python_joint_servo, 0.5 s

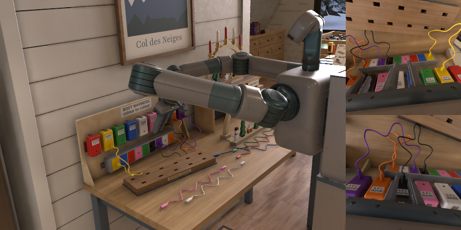R joints 97 -6 -100 59 -92 77 -118, 736 125 174, 26 2 -96, -6 100 0, 26. L joints 119 51 -124 124 -111 67 -94, 615 291 201, 48 8 -87, -15 99 0, 26. Torso joints 681. Base. Camera -570 1235 784, 71 -63 -32, -67 -74 -5
right.servo_j([1.694, -0.105, -1.738, 1.021, -1.607, 1.352, -2.055])
right.gripper.move(0.026)
left.servo_j([2.081, 0.893, -2.157, 2.169, -1.939, 1.169, -1.639])
left.gripper.move(0.026)
torso.move(0.681)
base.move(0.000, 0.000, 0.000)

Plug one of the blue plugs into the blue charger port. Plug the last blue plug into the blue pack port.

right.servo_j([1.799, 0.012, -1.792, 1.385, -1.631, 1.440, -1.443])
left.servo_j([2.086, 0.810, -2.136, 2.153, -1.849, 1.267, -1.441])
